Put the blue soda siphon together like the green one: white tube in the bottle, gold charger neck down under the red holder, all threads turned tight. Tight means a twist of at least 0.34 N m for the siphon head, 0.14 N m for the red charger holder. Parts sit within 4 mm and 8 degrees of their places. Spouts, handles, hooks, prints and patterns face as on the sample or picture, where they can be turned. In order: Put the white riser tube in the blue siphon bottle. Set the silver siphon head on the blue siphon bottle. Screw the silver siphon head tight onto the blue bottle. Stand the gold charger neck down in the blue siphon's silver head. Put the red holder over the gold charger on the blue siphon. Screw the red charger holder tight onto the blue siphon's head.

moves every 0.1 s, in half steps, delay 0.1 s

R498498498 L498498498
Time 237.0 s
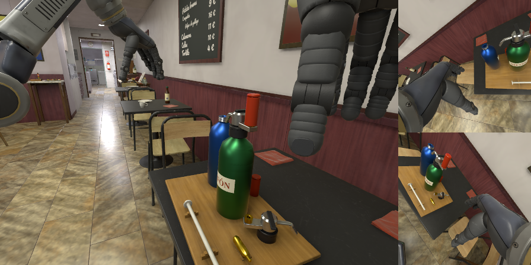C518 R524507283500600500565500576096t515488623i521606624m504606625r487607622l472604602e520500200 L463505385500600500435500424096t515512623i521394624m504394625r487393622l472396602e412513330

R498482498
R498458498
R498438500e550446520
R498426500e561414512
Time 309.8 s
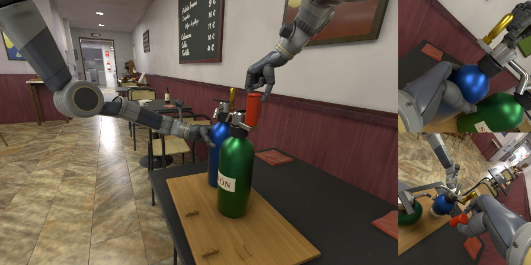C518 R546517401500600500423500563013t516526624i516565625m507545563r490543556l478542551e544466313 L524559402562521424422500437086t514507623i520405625m504406627r487406623l472407608e423520372

R452404518500490500500e494452525
R443412524500486500500e486456537
R439430537500480500500
R443454544500476500500
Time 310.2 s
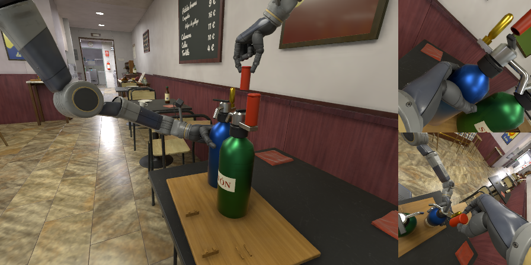C518 R535497406500600500417500556013t516526624i516565625m507545563r490543556l478542551e543455318 L524559402562521424423500437086t514507623i520405625m504406627r487406623l472407608e423520372

R461482535500478500500
R481504520500484500500
R493508505500492500500
hold
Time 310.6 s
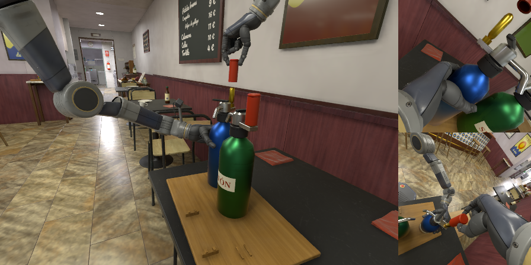C518 R528494413500600500410500543013t516526624i516565625m507545563r490543556l478542551e536452331 L524559402562520424423500437086t514507623i520405625m504406627r487406623l472407608e423520372

hold
hold
hold
hold
R498500498
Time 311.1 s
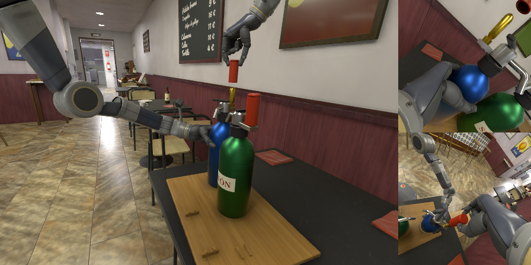C518 R528494413500600500410500543013t516526624i516565625m507545563r490543556l478542551e535452331 L524559402562521424423500437086t514507623i520405625m504406627r487406623l472407608e423520372

R497502496
hold
R497498496
hold
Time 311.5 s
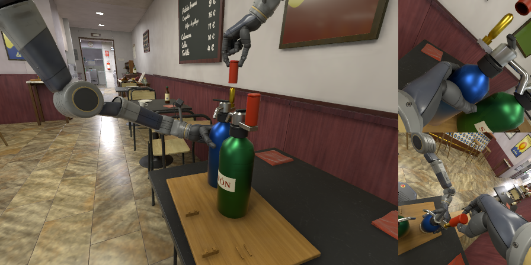C518 R529494413500600500410500543013t516526624i516565625m507545563r490543556l478542551e535453331 L524559402562521424423500437086t514507623i520405625m504406627r487406623l472407608e423520372

hold
R498518502
R499540506
R498556502
R498562498e496524501 Lt497453499i501517501m500523497r502509500
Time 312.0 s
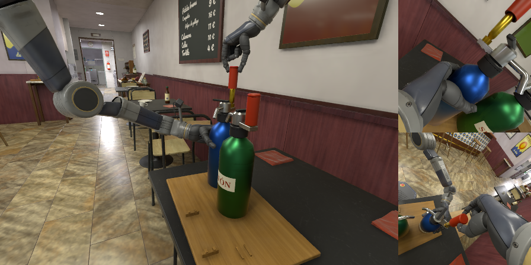C518 R529500414500600500410500543013t516526624i516565625m507545563r490543556l478542551e535455332 L524559402562521424423500437086t514507623i520405625m504406627r487406623l472407608e423520372

R498552498e494520503
R498536498
R497526496
R497516496
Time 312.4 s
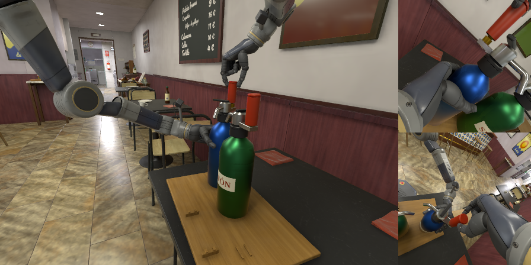C518 R529511414500600500410500543013t516526624i516565625m507545563r490543556l478542551e534460332 L524559402562521424423500437086t515507623i521405625m504406627r488406623l472407608e423520372

R498506498
hold
R497500496
hold
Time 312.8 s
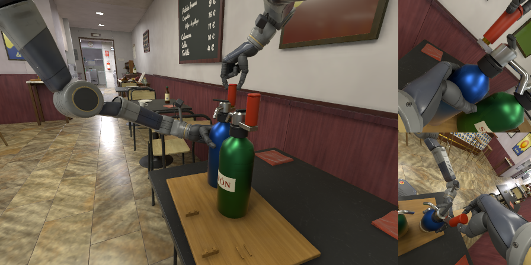C518 R529513414500600500410500543013t516526624i516565625m507545563r490543556l478542551e534461332 L524559402562521424423500437086t515507623i521405625m504406627r488406623l472407608e423520372

hold
hold
R498500498500534498500t501516495i502485495
R498500498500568498500
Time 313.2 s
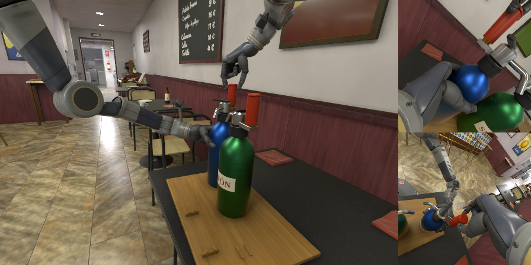C518 R529513414500600500411500546013t516526624i516564625m507545563r490543556l478542551e534461332 L524559402562521424423500437086t515507623i521405625m504406627r488406623l472407608e423520372

R499500494502580500500e547500421
R497500494502582502500
R497500496502582502500
R496500501502576500500e515460471
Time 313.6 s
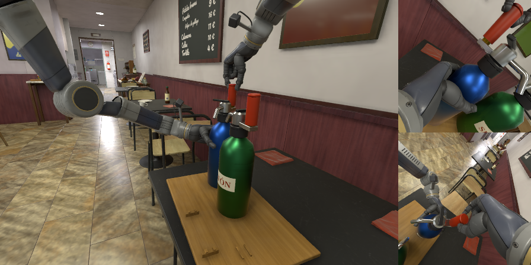C518 R529513414500600500454500589013t515527624i516565625m507545563r490543556l478542551e544461316 L524559402562521424422500437086t514507623i521406625m504406627r488406623l472407608e423520372

R494500501500572500500
R496500499500570502500
R496500499500570502500
R496500499500570502500
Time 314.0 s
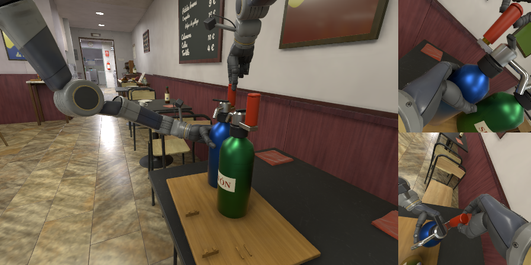C518 R529513414500600500507500600013t515527624i516565625m507545563r490543556l478542551e546450312 L524559402562520424422500437086t514507623i521406625m504406627r488406623l472407608e424520372

R496500499500574500500
R498500498500582500500
R498500500500590500500e465490565
R498500500500596500500
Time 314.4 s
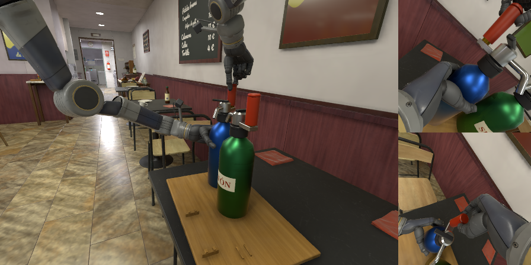C518 R529513414500600500561500579013t515527624i516565625m507545563r490543556l478542551e542444319 L524559402562520424423500437086t514507623i521406625m504406627r488406623l472407608e424520372

R498500500500600500500e445506583
R498500498500602500500
R496500499498602500500e429522581
R495500497498602502500
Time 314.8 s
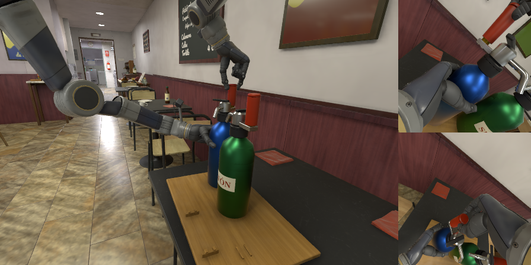C518 R529513414500600501599499516013t515527624i516565625m507545563r490543556l478542551e532444335 L524559402562520424423499437086t515507623i521405625m504406627r488406623l472407608e424520372

R495500495498598502500t502511497i501489497
R495500495498580500500t500503499i500497499
R495500495498562500500t500499500i500501500
R497500496500554500500t500498500i500502500
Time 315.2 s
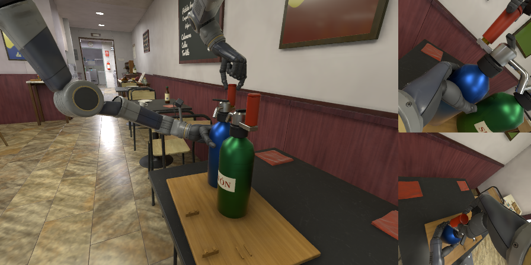C518 R529513414501600500588500452014t514526624i515566625m507545563r490543556l478542551e516451349 L524559402562520424423499437086t515507623i521405625m504406627r488406623l472407608e423520372

R497500496500544500500t501497500i501503500
R497500494 Lt498453499r500509501l502506502
R497500494500490500500t500499500i500502500
R501498496500464500500e554480474
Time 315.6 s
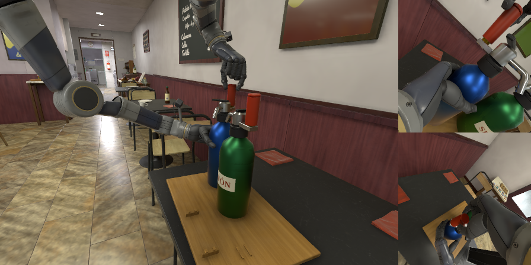C518 R529513414501600500574499433019t515523624i516569625m507545563r490543556l478542551e504454355 L523559402562520424423500437086t515507623i521405625m504406627r487406623l472407608e423520372

R501498494500446500500 Le503498504
R499498494500438502500i500501500m500499502r500499502l500499501e564476460
R499498496500424502500t500499500m500499506r500498504
R500496498500408500500i500501500m500498507r500497505l501498505e571468441
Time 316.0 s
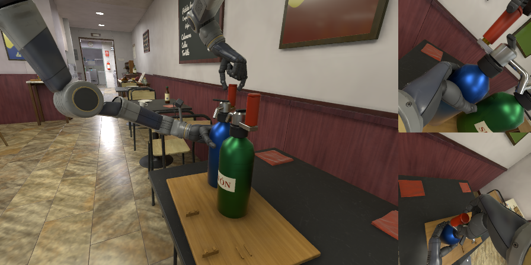C518 R529513414500600500595500470019t514523624i515570625m507544564r490542557l478541552e517450348 L524559402562520424423500437086t515507623i521405625m504406627r487406623l472407608e423520372

R497498496500400500500i500501500m500499507r500499506l500500504
R497500496500398500500t501499501m500500505l500499503e566478426
R498500498500398500500m499501504r500500504l500500502
R496498499500400500500r500500502e553496422
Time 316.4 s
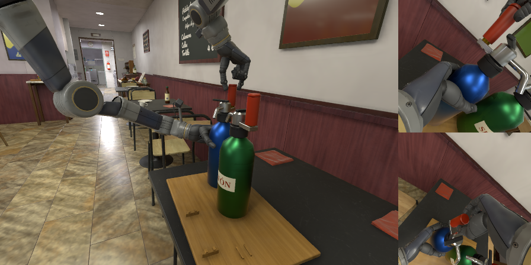C518 R529514414500600499589500545020t515522624i516571625m507543572r490541563l478540556e533443333 L524559402562521424423500437086t515507623i521405625m504406627r487406623l472407608e423520372

R496498499500406502500r500500502l501500502
R498498498500412502500r500500501e534506437 Lt497453499m501524497r501508500
R498498498502418502500e523508455
R498496500502426500500l500500501
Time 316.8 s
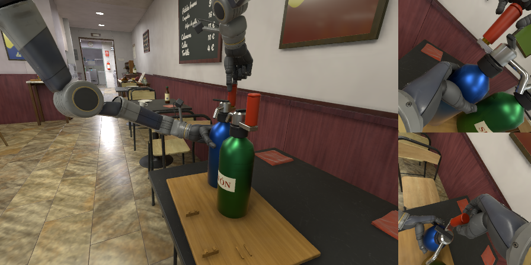C518 R529514414500600499538501592021t515522625i516572625m506543574r490541566l479540558e543443318 L524559402562520424423500437086t515507623i521405625m504406627r487406623l472407608e423520372

R498498500500432500500
R498500498500432500500
R498500498500430500500
R498498498500428500500
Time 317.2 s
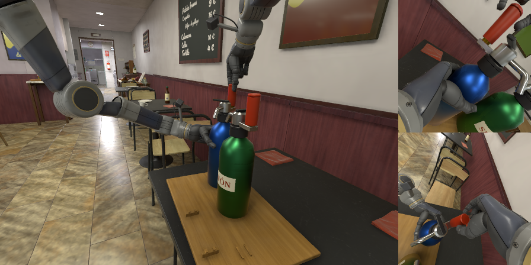C518 R529513414500600500486500599021t515522625i516572625m506543574r490540566l478540559e546451312 L524559402562521424423500437086t515507623i521405625m504406627r487405623l472407608e423520372

R498498498500422500500e480570534
R498500498500414500500
R496502499500414498500
R496498499502424498500
